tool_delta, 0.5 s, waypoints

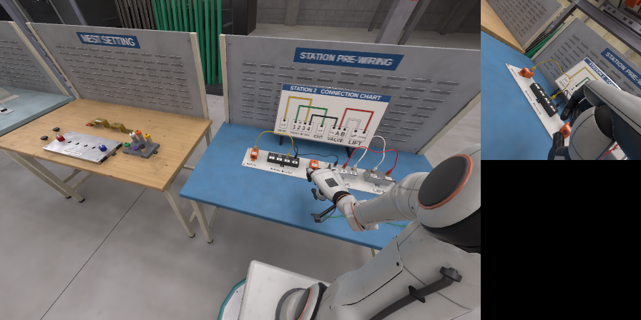R 337 666 472, 7 88 47, -23 -45 86, 14, tips 24 41 154, 25 92 157, 9 62 105, -14 57 94, -30 55 84. Base. Camera 780, 0 72 69, 100 0 0

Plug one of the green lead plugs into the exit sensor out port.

R462388485527546545499t500499500i500500500m500500499r500500500l500500500 B500500500
